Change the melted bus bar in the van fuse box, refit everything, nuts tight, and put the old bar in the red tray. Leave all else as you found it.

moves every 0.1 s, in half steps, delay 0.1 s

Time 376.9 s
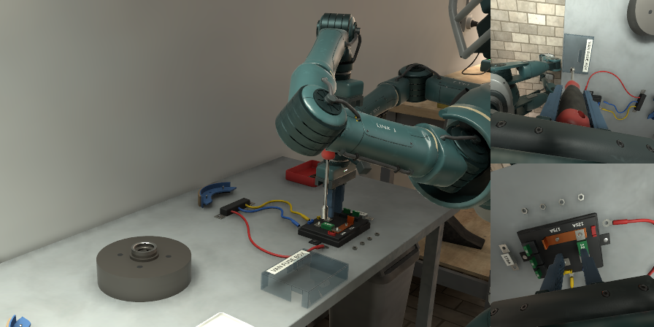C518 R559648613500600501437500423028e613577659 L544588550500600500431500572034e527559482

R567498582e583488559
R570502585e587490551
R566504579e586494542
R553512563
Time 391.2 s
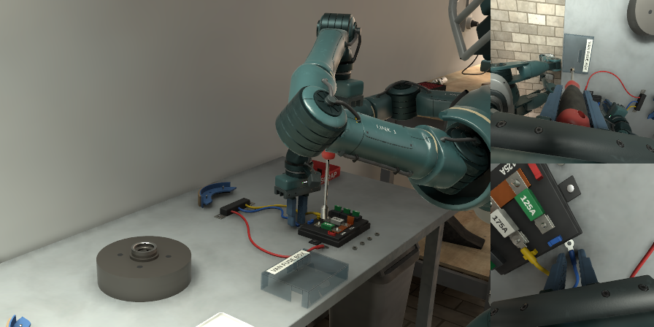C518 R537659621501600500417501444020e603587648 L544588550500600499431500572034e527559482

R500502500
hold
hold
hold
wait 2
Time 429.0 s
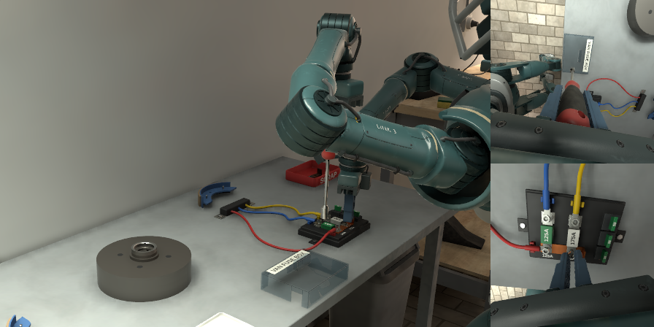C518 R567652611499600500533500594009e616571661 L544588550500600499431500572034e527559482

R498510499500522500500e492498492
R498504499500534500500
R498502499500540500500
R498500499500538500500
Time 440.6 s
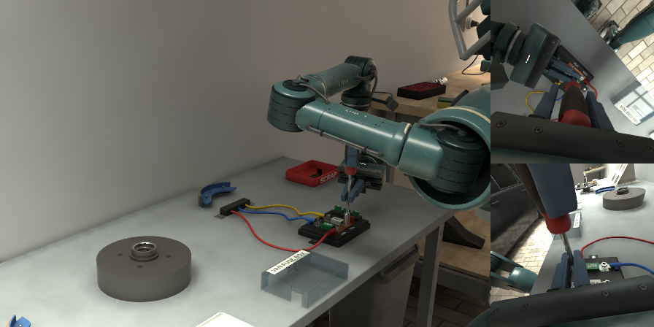C518 R565638608454530417412499548007e662615674 L566617611500600500497500400046e525569548

L500500500500384500500e505476498
L500500500500382500500
L500500500500382500500
L500500500501384498500
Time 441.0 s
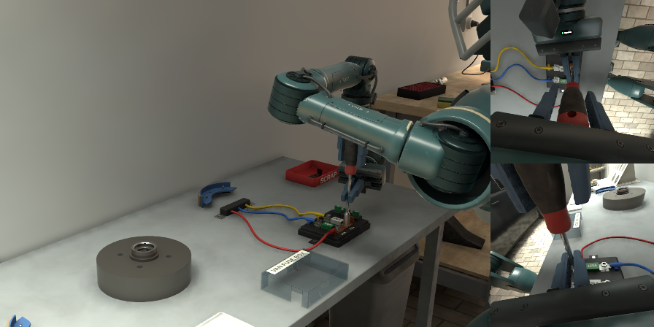C518 R565638608454530417412499548007e662615674 L566617611500600500576500435046e525564548

L500500500500384500500
L501500498500382500500
L501500498500384500500
L498500499500382500500e509472495
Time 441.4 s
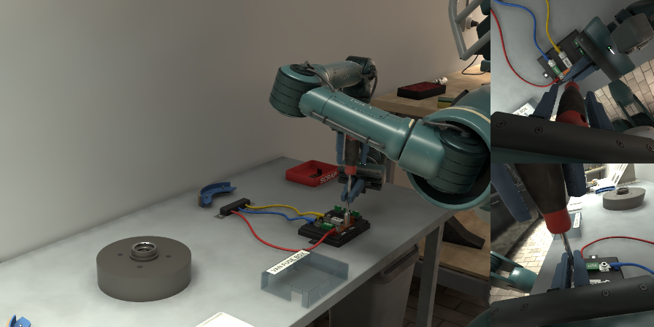C518 R565638608454530417412499548007e662615674 L566617611500600500598500517046e526561547

L500500500500384500500
L500500500500382500500
L500500500500384500500
L500500500500386500500
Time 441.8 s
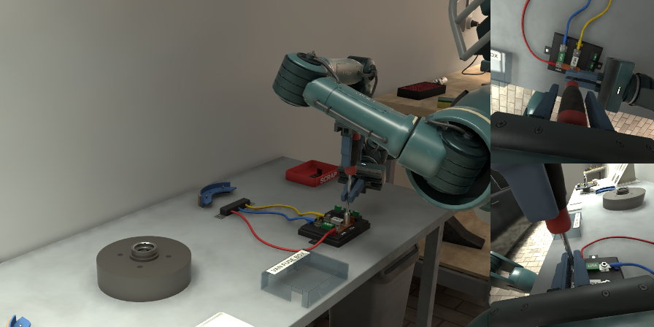C518 R565638608454530417412499548007e662615674 L566617610500600500548500588046e528555546

L501500498500384500500
L500500500500384500500
L500500500500392500460
L500500500500432500460
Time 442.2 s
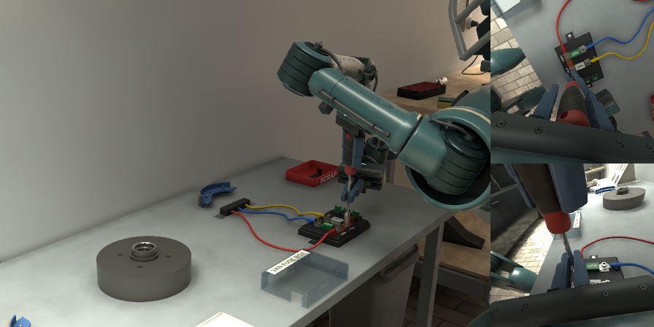C518 R565638608454530417412499548007e662615674 L566617610500600500463500593046e530550546

L500500500500476500460
hold
hold
hold
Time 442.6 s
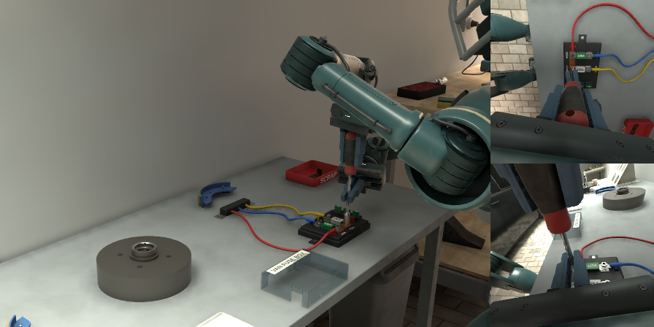C518 R565638608454530417412499548007e662615674 L566617610500600500437500577034e532548545

L500500500500524500500
L502500501500552500500e496506500
L502500501500578500500
L502500501500600500500
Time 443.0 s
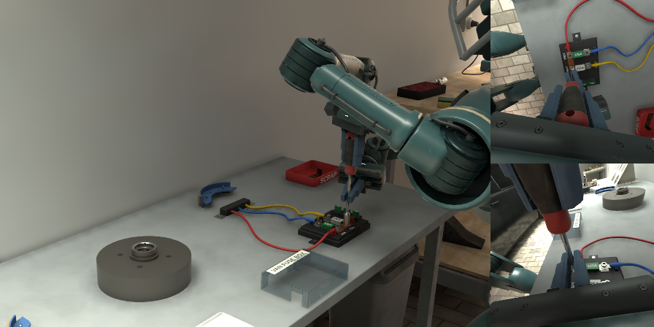C518 R565638608454530417413499548007e662615674 L566617611500600500459500591034e531549546

L500500500500608500500
L501500498501610498500
L501500498501612498500
L501500498500610500500
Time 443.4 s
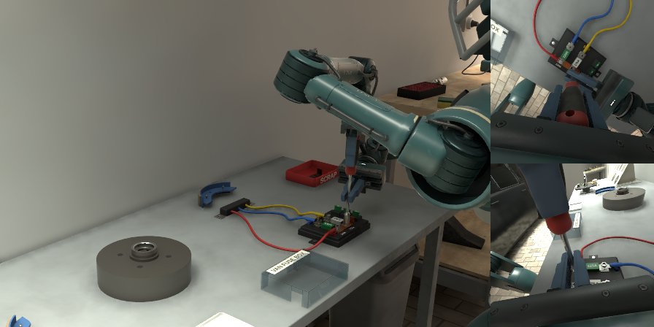C518 R565638608454530417413499548007e662615674 L566617610500600500539500592034e528554546

L500500500500610500500
L500500500498610499500
L500500500500612500500e497514503
L501498498500612500500
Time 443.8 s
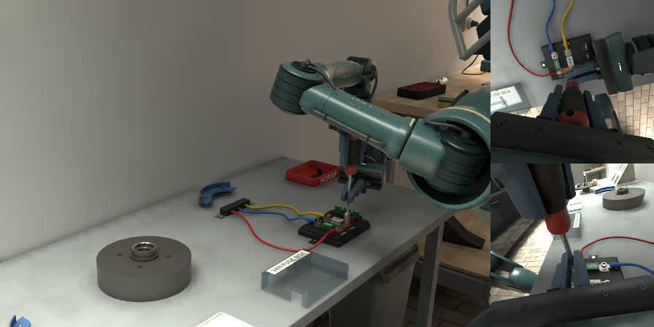C518 R565638608454530417413499548007e662615674 L566617610500600500595500532034e527560547

L501498498500612500500
L500500500500612500500
L500500500500612500500
L500500500500612500500
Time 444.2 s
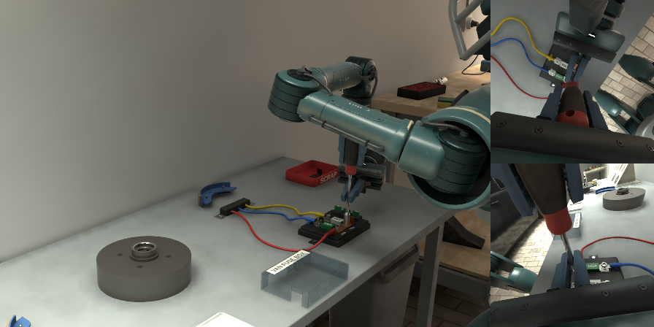C518 R565638608454530417413499548007e662615674 L566617610500600500587500451034e525564547

L500500500500612500500
L500500500500610500500
L500500500500612500500e499508502
L500500500500610500500
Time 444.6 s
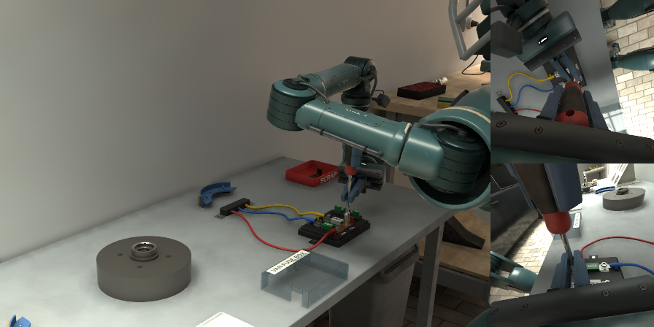C518 R565638608454530417413499548007e662615674 L566617610500600500521500402034e525568548

L499500502500610500500
L499500502500610500500
L499500502502612501500
L500498500502612501500
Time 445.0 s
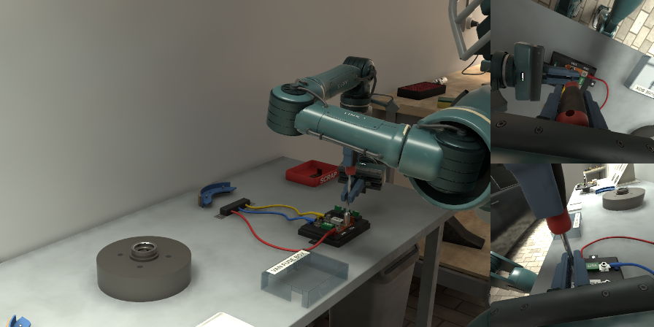C518 R565638608454530417413499549007e662615674 L566617610500600500441500419034e524571549

L501498503502610501500
L501500503502612501500
L501500503502612501500
L502500501502604501512
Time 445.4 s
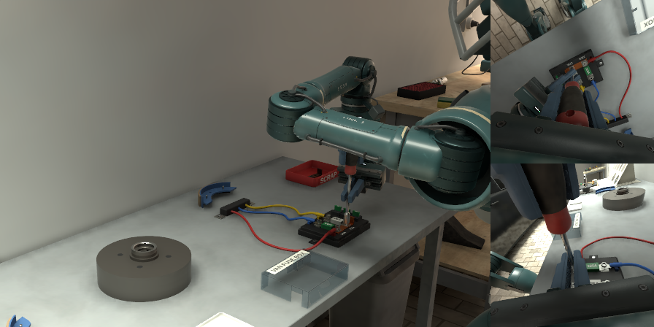C518 R565638608454530417413499549007e662615674 L566617610500600499400500490034e524574549

L500500500500564500500e500500500
L500500500501522498500
hold
L500500500502492501500
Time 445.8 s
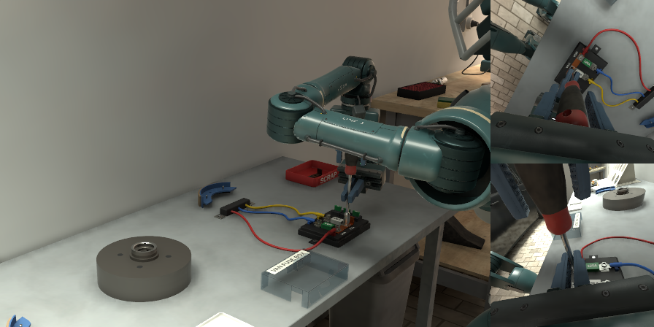C518 R565638608454530417413499548006e662615674 L566617611501600500404501529046e524575550

L500500500500450500500
L500500500500406500500
L500500500500386500500
L500500500500384500500
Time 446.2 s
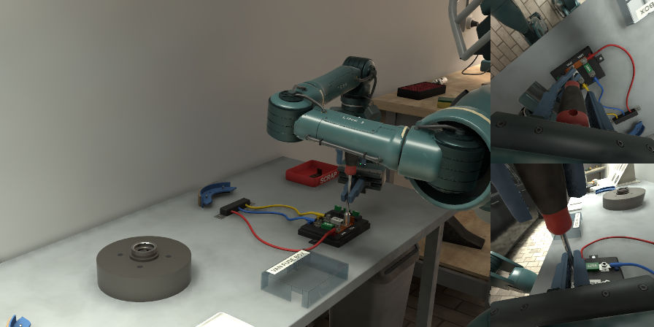C518 R565638608454530417412499548006e662615674 L566617611500600500402500482046e524574549

L500500500500382500500
L500500500500382500500e502480496
L500500500500384500500
L500500500501384498500
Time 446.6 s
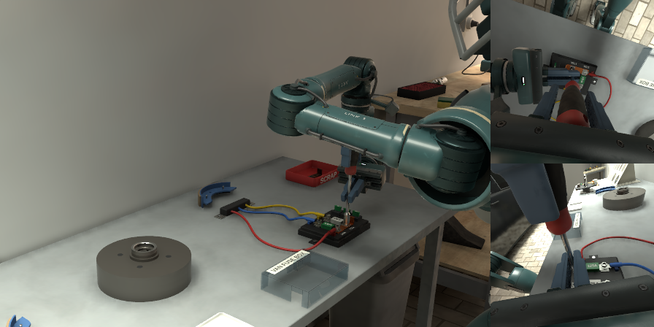C518 R565638608454530417412499548006e662615674 L566617611499600500452500412046e525571549

L501500498501384498500
L500498500500382500500
L500500500500384500500
L500500500500384500500e502480495
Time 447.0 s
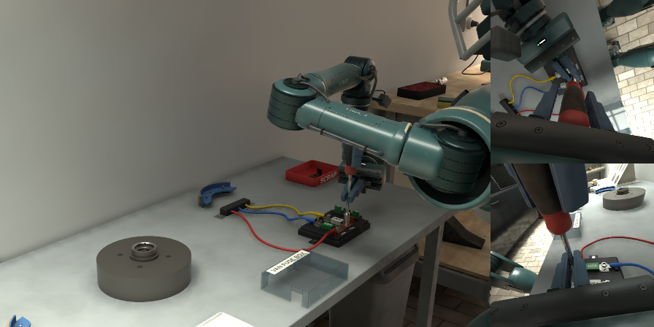C518 R565638608454530417412499548006e662615674 L566617611500600500537500407046e525568548

L501500498500384500500
L500500500500384500500
L500500500500384500500
L500500500500382500500
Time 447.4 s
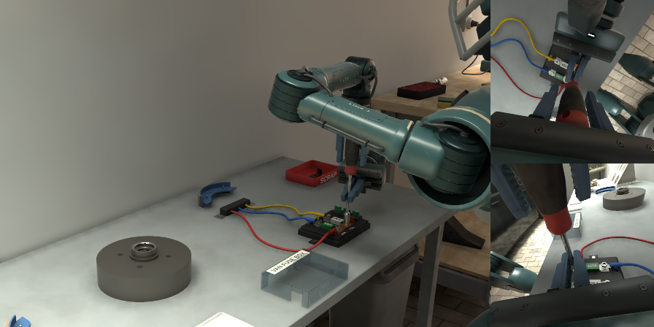C518 R565638608454530417412499548006e662615674 L566617610500600500595500470046e526564547

L500500500500382500500e505474493
L500500500500382500500
L500500500502384501500
L500500500500384500500
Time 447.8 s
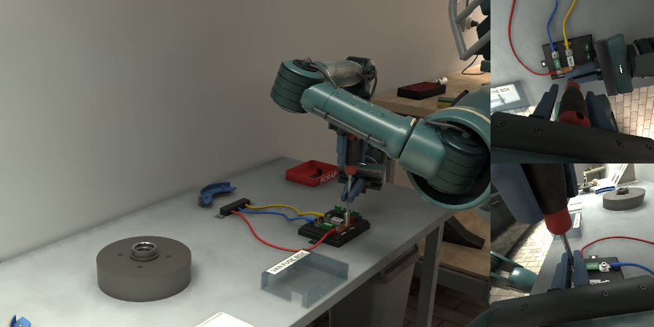C518 R565638608454530417412499548006e662615674 L566617611500600500583500555046e527559547

L501500498500384500500
L500500500500384500500
L500500500500384500500
L500500500500384500500e513468495
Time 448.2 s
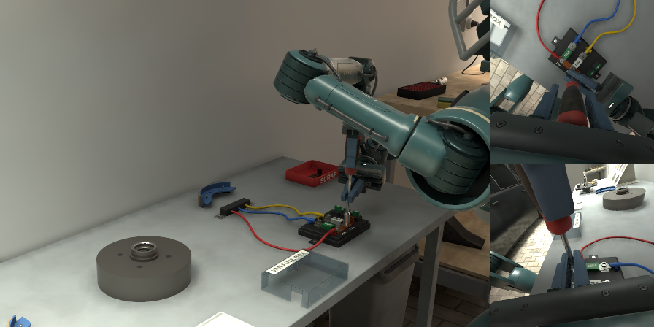C518 R565638608454530417412499548006e662615674 L566617610500600500510500600046e528554546

L500500500500384500500
L500500500500392500460
L500500500500432500460
L501500498500478500460
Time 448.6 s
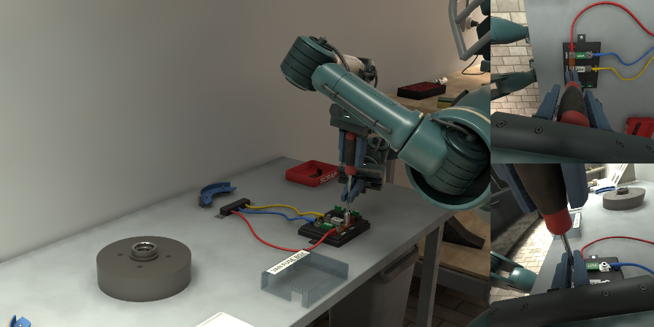C518 R565638608454530417412499548006e662615674 L566617610500600500434500576036e532548545

hold
hold
L500500500
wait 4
L500500500501522498500
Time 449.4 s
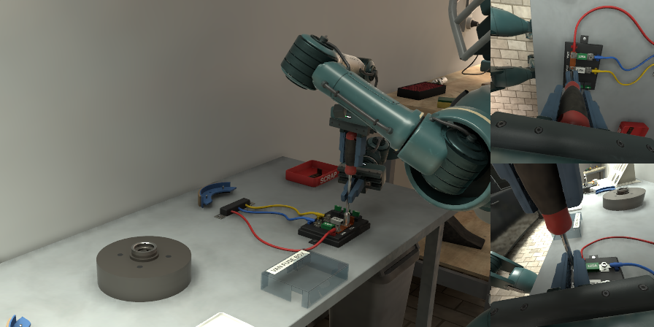C518 R565638608454530417412499548006e662615674 L566617610500600500432500573033e532547545

L500500500501550498500
L500500500501580498500
L500500500500600500500
L502500501500608500500
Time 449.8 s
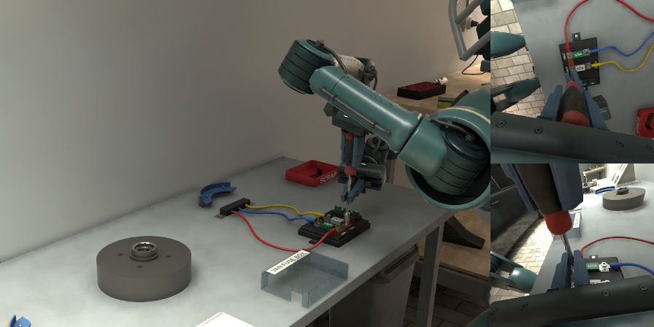C518 R565638608454530417413499549007e662615674 L566617610500600500462500592033e530550545

L502500501498610499500
L502500501498612499500
L500500500501614498500
L501500498501614498500e493518501
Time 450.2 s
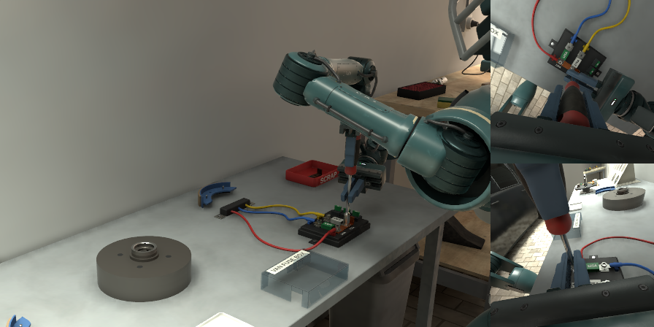C518 R565638608454530417413499548007e662615674 L566617611500600499543501590033e528556547

L503500499500612500500
L502500501498612499500
L500500500498614499500
L501500498500612500500
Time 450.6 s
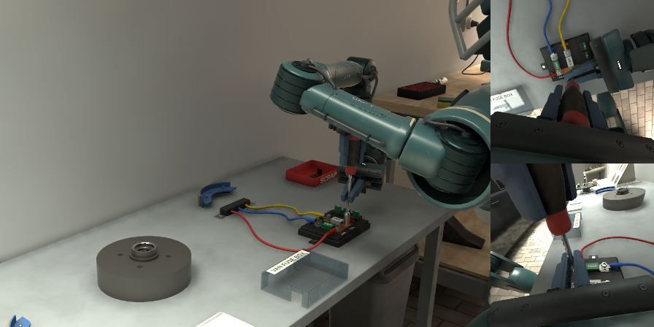C518 R565638608454530417413499548007e662615674 L566617611500600500596501527033e526560547

L501500498500612500500
L501500498500612500500
L500500500500612500500
L500500500499614502500e497512501
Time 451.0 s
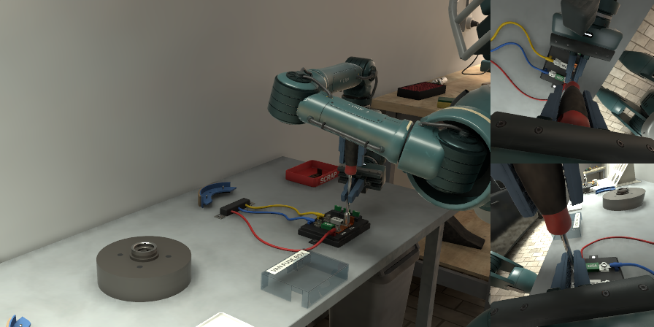C518 R565638608454530417413499548007e662615674 L566617610500600500584500446033e525565548

L500500500499612502500
L500500500500612500500
L498500499500612500500
L498500499500612500500
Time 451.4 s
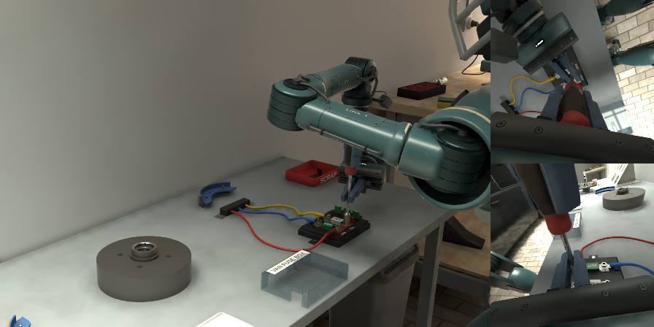C518 R565638608454530417413499548007e662615674 L566617610500600500514500401033e525569548

L500500500502612501500
L500500500502612501500e498508499
L500500500502610501500
L499498502502612501500
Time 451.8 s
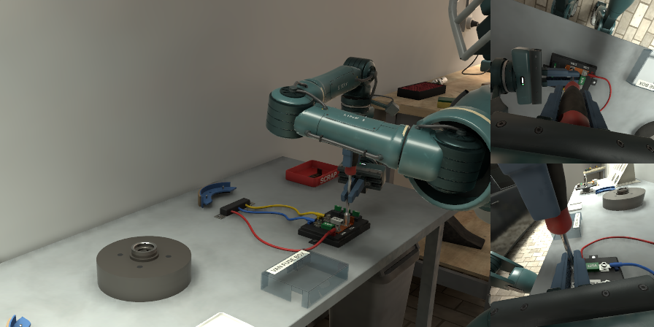C518 R565638608454530417413499548007e662615674 L566617610500600500435500424033e524572548

L499498502502614501500
L499500502502614501500
L501500503502604501513
L501500503502564501500
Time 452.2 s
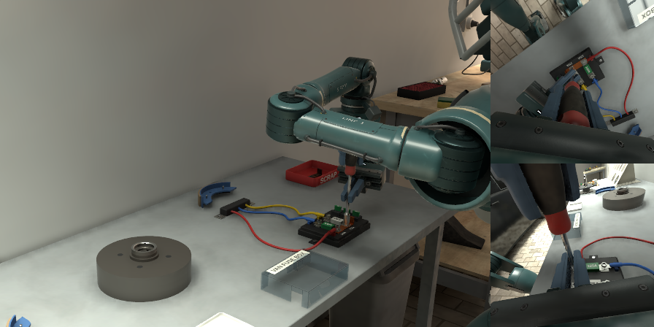C518 R565638608454530417413499548007e662615674 L566617610500600500400500500033e524575549

hold
L500500500500504500500
L501500498500492500500
L501500498500450500500
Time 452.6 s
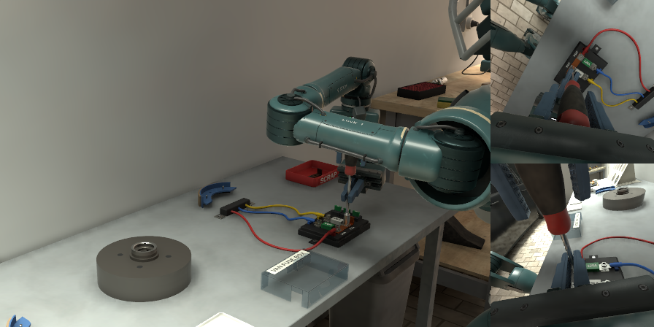C518 R565638608454530417413499548006e662615674 L566617610500600500404500528046e524576549

L498500499500406500500e500484496
L500500500498386499500
L500500500498386499500
L500500500500384500500
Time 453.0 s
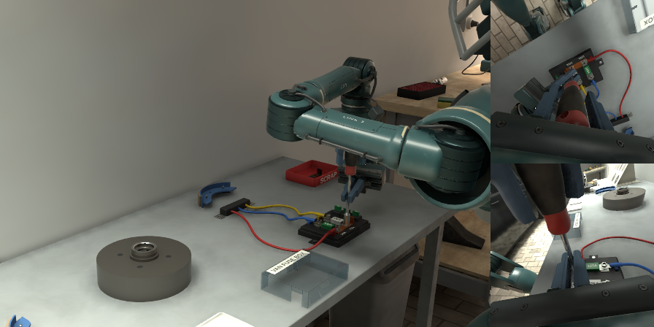C518 R565638608454530417412499548006e662615674 L566617610500600500405500470046e524573549

L500500500500384500500
L500500500500384500500
L500500500500384500500e501480494
L500500500501382498500
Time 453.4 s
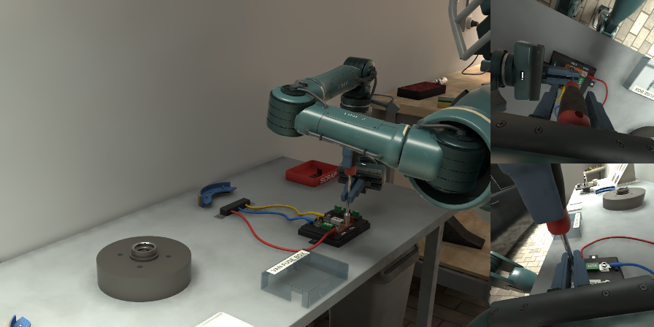C518 R565638608454530417412499548006e662615674 L566617610500600500462499408046e524571549

L500498500502382501500
L500500500500384500500
L500500500500384500500
L500500500500384500500
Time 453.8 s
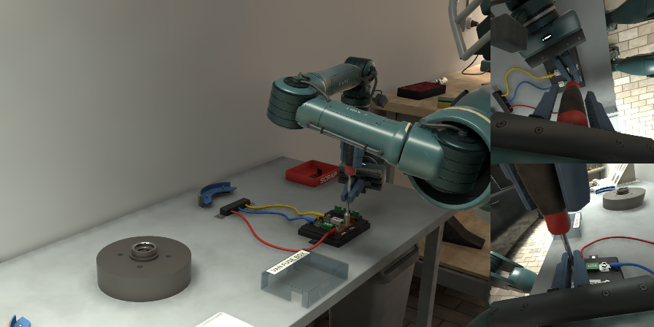C518 R565638608454530417412499548006e662615674 L566617610500600500548500412046e525567548

L500500500500384500500
L500500500500384500500e504476495
L500500500500382500500
L500500500500382500500
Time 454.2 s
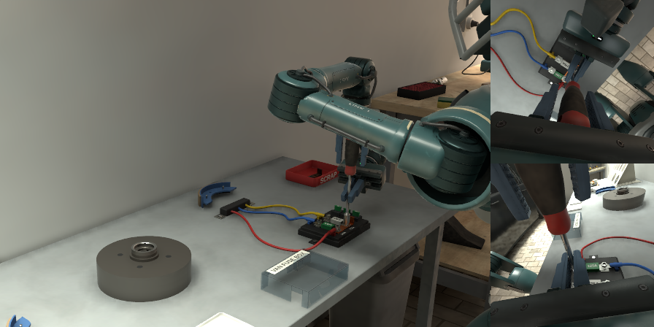C518 R565638608454530417412499548006e662615674 L566617610500600500598500482046e526563547

L502500501500384500500
L500498500500384500500
L500500500502382501500
L500500500500382500500
